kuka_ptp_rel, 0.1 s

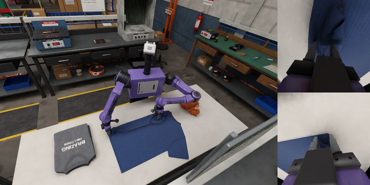R joints 140 -2 -31 122 53 -36 24, 377 -409 860, 0 1 -100, -98 -21 0, 38. L joints 77 41 87 137 40 108 -17, 295 80 864, 0 0 -100, 98 21 0, 47. Torso joints 725. Base. Camera 1033 -362 1909, -71 22 -67, 23 97 7

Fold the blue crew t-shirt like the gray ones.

R: PTP_REL {A1 -0.63, A2 0.25, A3 0.25, A4 -0.18, A5 0.48, A6 0.55, A7 -0.62}
L: PTP_REL {A1 -1.04, A2 0.02, A3 0.07, A4 -0.22, A5 -1.02, A6 0.08, A7 -0.25}
SET_torso({t1 1.1})
